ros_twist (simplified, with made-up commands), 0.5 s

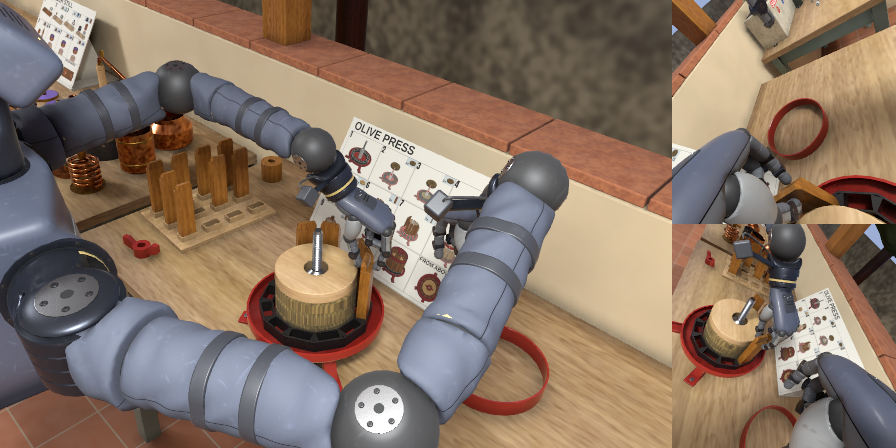R 541 -309 321, 0 0 -100, 34 94 0, 49, tips 15 3 125, 15 90 125, 6 44 75, -10 40 66, -22 39 60. L 557 -114 200, 1 -1 -100, -64 76 -2, 9, tips 15 -30 125, 15 -62 126, 6 -45 63, -10 -43 56, -22 -42 51. Base. Camera 4 -737 833, 50 66 -56, 81 -58 4

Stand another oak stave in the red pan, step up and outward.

right_twist: {linear: {x: 0.000, y: 0.000, z: 0.000}, angular: {x: 0.00, y: 0.00, z: 0.00}}
right_gripper: {position: 0.049}
right_thumb: {thumb_x: 0.000, thumb_y: 0.000, thumb_z: 0.000}
right_index: {index_x: 0.000, index_y: 0.000, index_z: 0.000}
right_middle: {middle_x: 0.000, middle_y: 0.000, middle_z: 0.000}
right_ring: {ring_x: 0.000, ring_y: 0.000, ring_z: 0.000}
right_little: {little_x: 0.000, little_y: 0.000, little_z: 0.000}
left_twist: {linear: {x: 0.033, y: 0.139, z: 0.074}, angular: {x: 0.00, y: 0.00, z: 0.62}}
left_gripper: {position: 0.041}
left_thumb: {thumb_x: 0.000, thumb_y: 0.038, thumb_z: 0.000}
left_index: {index_x: -0.001, index_y: -0.043, index_z: 0.000}
left_middle: {middle_x: 0.000, middle_y: 0.001, middle_z: 0.014}
left_ring: {ring_x: 0.001, ring_y: 0.002, ring_z: 0.013}
left_little: {little_x: 0.000, little_y: 0.004, little_z: 0.008}
cmd_vel: {linear: {x: 0.000, y: 0.000}, angular: {z: 0.000}}
